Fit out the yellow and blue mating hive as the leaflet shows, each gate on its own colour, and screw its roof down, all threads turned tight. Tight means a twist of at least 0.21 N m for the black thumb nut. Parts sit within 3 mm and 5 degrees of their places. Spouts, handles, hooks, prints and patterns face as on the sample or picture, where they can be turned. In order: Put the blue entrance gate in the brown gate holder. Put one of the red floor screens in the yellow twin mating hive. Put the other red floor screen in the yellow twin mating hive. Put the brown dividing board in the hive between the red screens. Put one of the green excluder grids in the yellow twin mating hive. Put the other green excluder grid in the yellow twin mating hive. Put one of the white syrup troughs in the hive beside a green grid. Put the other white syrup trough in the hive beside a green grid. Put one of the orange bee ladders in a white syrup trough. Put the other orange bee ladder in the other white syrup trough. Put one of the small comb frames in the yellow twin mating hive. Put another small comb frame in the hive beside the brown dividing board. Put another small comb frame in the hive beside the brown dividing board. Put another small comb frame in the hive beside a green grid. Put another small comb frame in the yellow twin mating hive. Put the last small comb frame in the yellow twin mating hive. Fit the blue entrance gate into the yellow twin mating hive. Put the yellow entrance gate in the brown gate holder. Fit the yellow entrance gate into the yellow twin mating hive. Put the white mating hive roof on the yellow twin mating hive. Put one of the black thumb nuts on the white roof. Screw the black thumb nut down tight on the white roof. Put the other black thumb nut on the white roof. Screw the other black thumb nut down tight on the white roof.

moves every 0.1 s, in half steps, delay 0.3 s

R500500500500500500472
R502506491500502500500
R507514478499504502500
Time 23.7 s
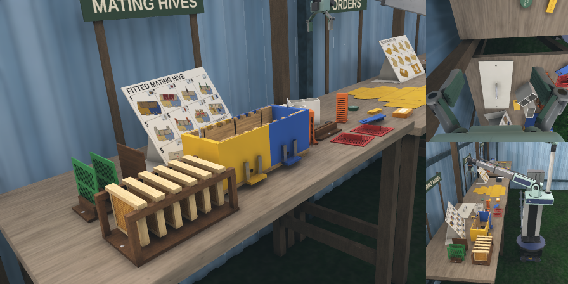C519 R624517676500600500566500425096e637467656

R512532451498510503500
R518548423498514506500
R525564401498520506500
R529570386497522508500
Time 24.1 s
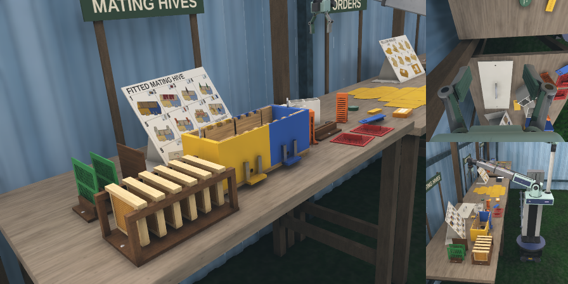C519 R625519673499600500564500423068e638469653

R531574383495522506500
R529576382495522506500
R529576382495524506500
R529574382494524508500
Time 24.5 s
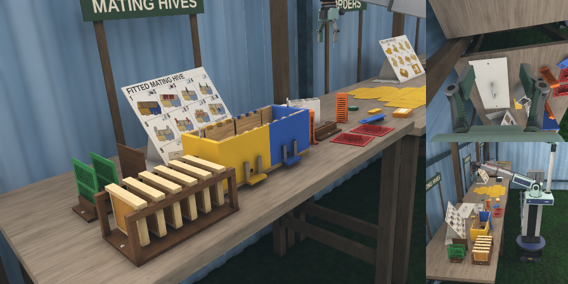C519 R629528658496600499556501417068e643477641

R531574383494524508500
R531576383494522508500
R529576382494522505500
R529574382494522505500
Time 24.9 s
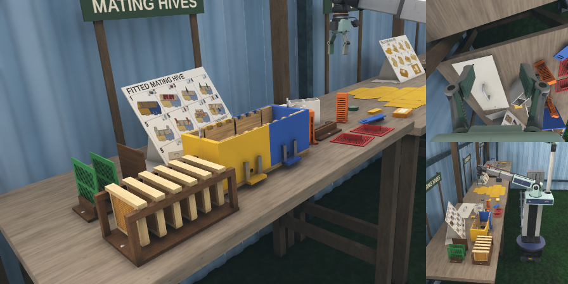C519 R634541639492600497544501410068e651489623

R529574382492522507500
R529574382492522507500
R529576382492522507500
R529576382492524507500
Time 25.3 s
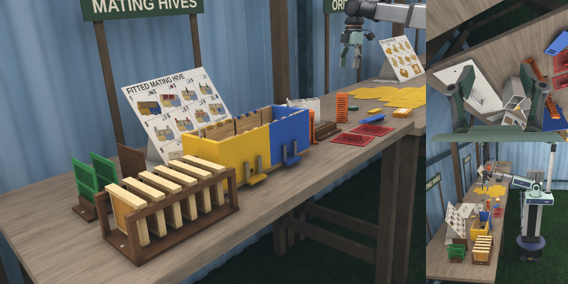C519 R640555616487599494531499405068e661503600

R531574383492524507500
R531574383492524507500
R531572383491522506500
R530572385492520504500
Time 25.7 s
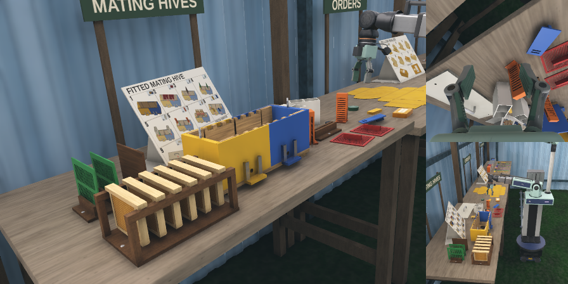C519 R644566599482598493520496402068e668512586

R525562401492518504500
R520548425495514504500
R511528453
R505514476497504500500
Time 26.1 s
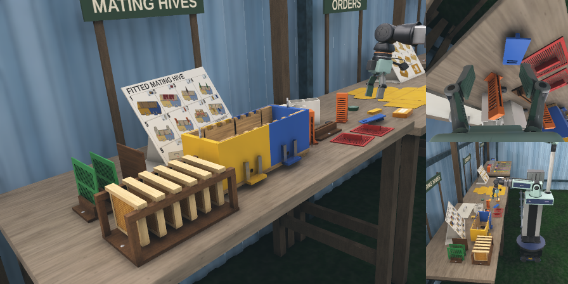C519 R649579580478597491507492401068e676523568

hold
hold
R500500500500500500500
hold
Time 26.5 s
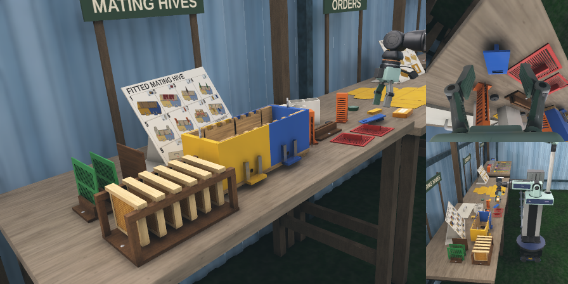C519 R651584572477597490502490401068e681529558

R500504500
R498518499
R494532498502502501500
R491546496
R488550496
R491546496
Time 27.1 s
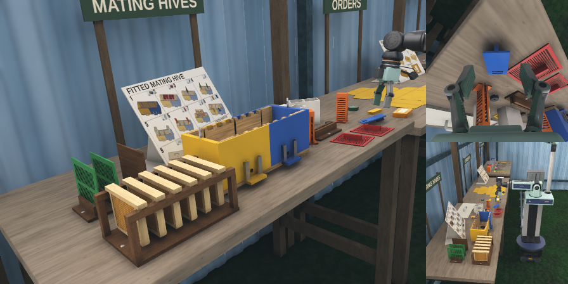C519 R651584572477597490502490401068e680529558

R492536497
R494522498
hold
hold
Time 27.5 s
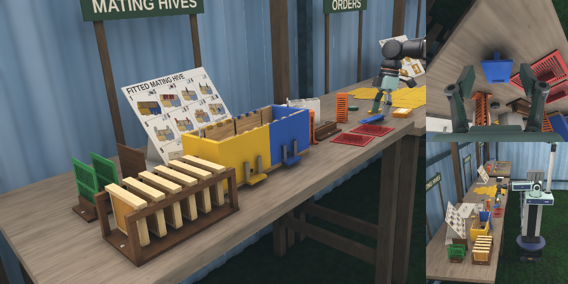C519 R649592571476597491501491400068e679535558

R500500500500500500460
R500500500500500500460
R500500500500500500460
hold
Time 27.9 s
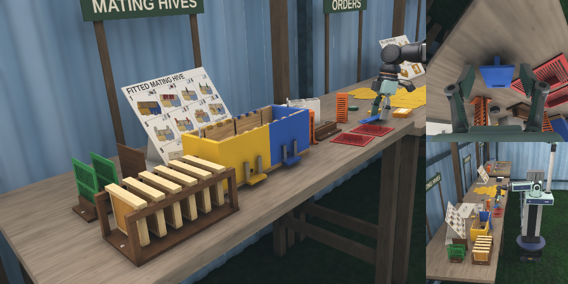C519 R649595571476597491501491400068e679538557

R500500500500500500460
R500500500500500500490
R500500500500500500490
R500500500500500500490
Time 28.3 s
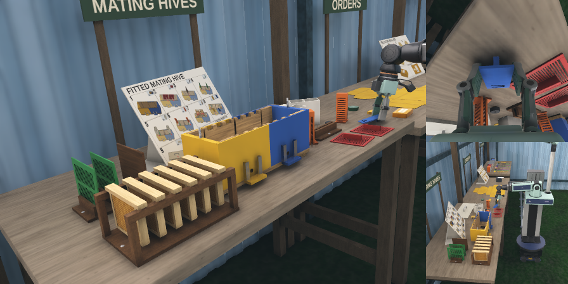C519 R649595571476597491501491400045e679538557

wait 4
R500484500
R497464500502498501500
R483436500508488503500
R462416497517474508500
R439406494529460512500
R422406494538448513500
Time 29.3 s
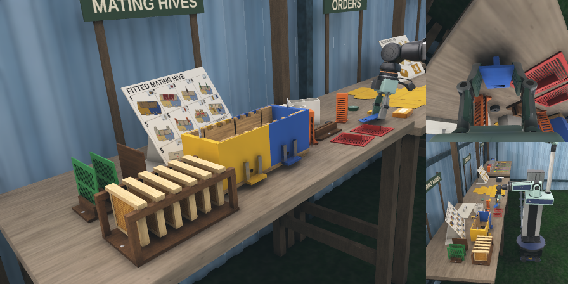C519 R649593571476597491501491400045e679536557

R415410493543444513500
R415418493543444510500
R423438492541450509500
R433462492538452506500
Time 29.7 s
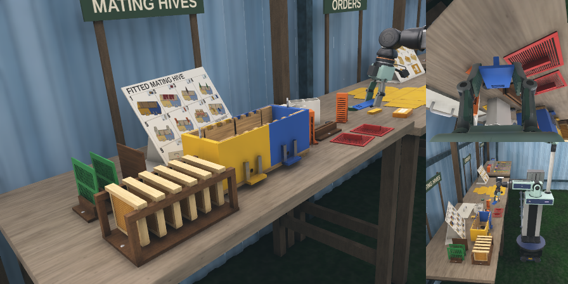C519 R640578570472596499520505402045e674525553

R437484487542450504500
R435496483548446503500
R433502479552444501500
R431504478554444498500
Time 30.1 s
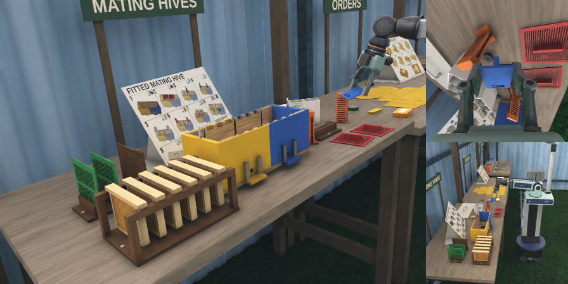C519 R627567569466593512548528417045e666517547

R433506476555444497500
R435506476556446495500
R439506474557446491500
R443506472558448489500
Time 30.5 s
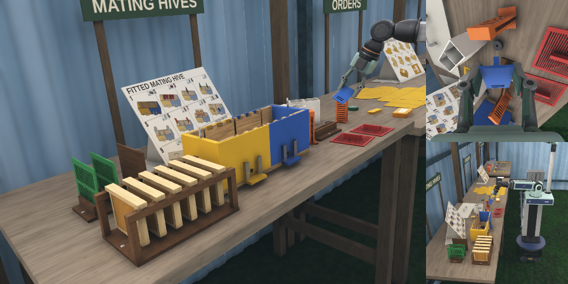C519 R616567566459588526569548446045e661519538

R445506470560450488500
R447506467559452485500
R450506467562454482500
R455506463563456480500
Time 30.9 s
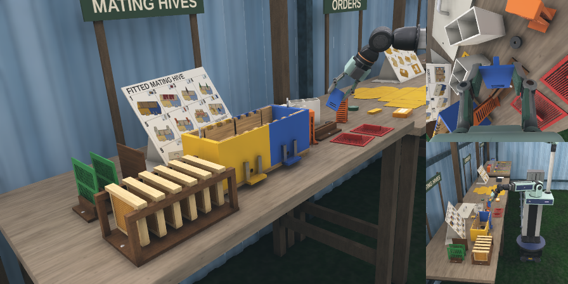C519 R606568562453579540582555488045e655524528

R459506461564458478500
R463506459563460477500
R466506459562464474500
R469508461559468475500
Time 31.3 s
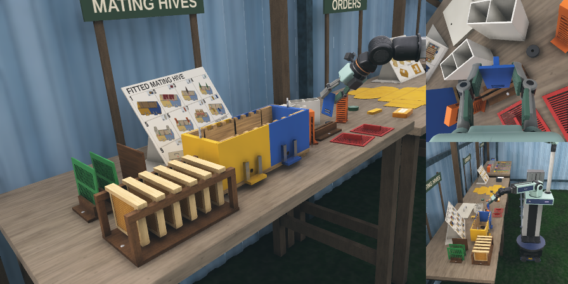C519 R596569555447565554585541534045e650532516

R475508466549474479500
R483506477535482487500
R490504487519490492500
hold
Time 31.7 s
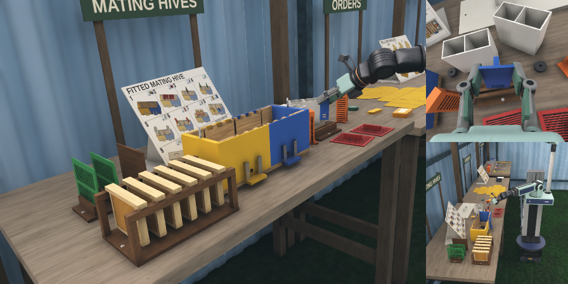C519 R591570549443552563578512561045e647539507

hold
hold
R503508500502502501500
R504516498
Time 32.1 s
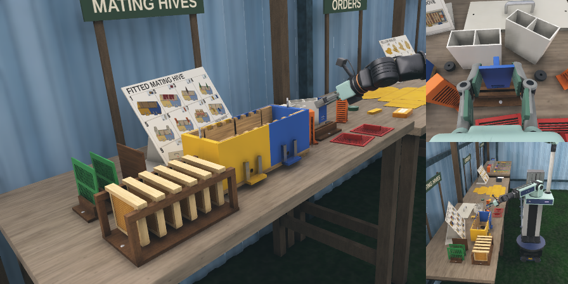C519 R589571546441547566575501566045e647541504

R504522495503504500500
R502524497
R501522498
R500522500
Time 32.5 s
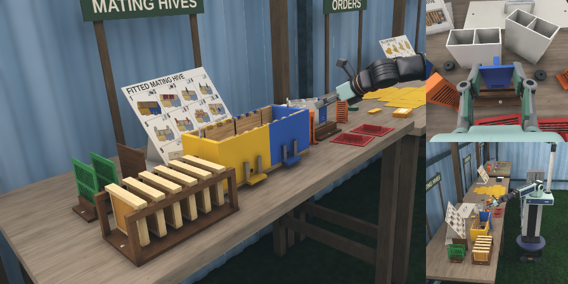C519 R589572546442547566575500566045e647542504

R500526500
R500530500
R500528500
R500524500
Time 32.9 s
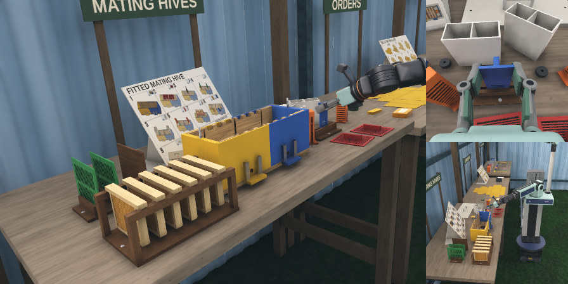C519 R590576546443547568576499565045e646545503

hold
hold
hold
hold
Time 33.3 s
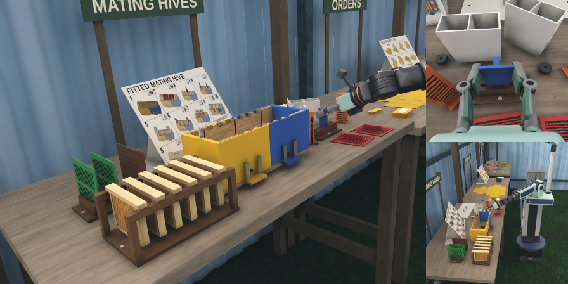C519 R589581546443547567576499565045e646549503

R500500500500500500517
hold
hold
hold
hold
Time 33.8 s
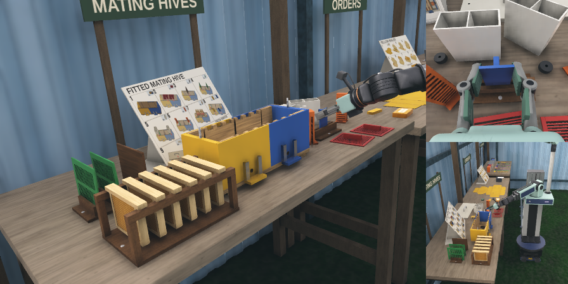C519 R589581546443547567576499565045e646549503

hold
R500492500
R500476500
R501456498
R502436497497500498500
R506438495492500491500
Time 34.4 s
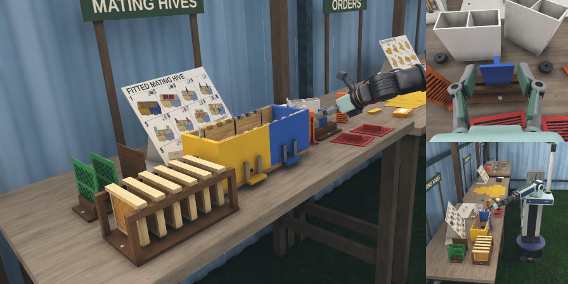C519 R589581546443547567576499565062e646549503

R511458488483498482500
R519490482473498472474
R526518472462496461500
R531536463452494454500
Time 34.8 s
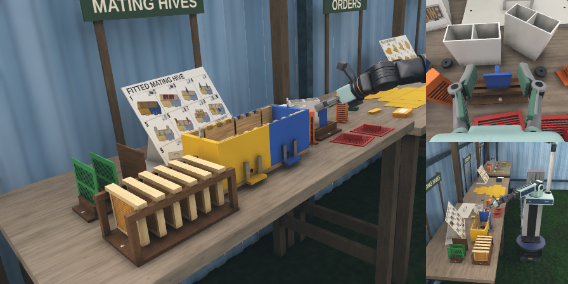C519 R590572545444549567576499565062e646541503

R533542460446492449500
R535544457444492448500
R535542457443492446500
R537544458444492448500
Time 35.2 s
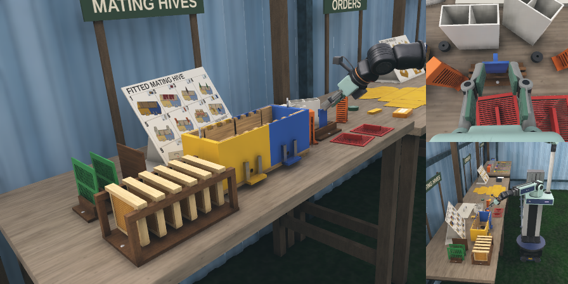C519 R594573542454570555575497566036e644532506

R534542458443492449500
R531536466450492457500
R523526473461494465500
R515516484474496478500
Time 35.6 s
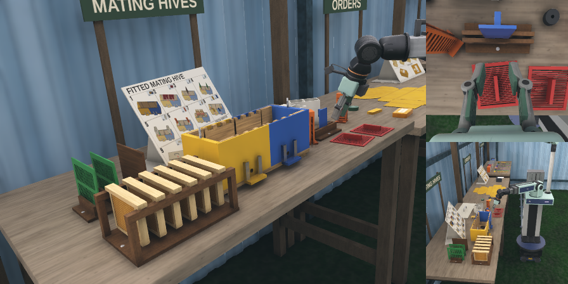C519 R600580535478594527571497571036e637527513

R509508492
hold
hold
hold
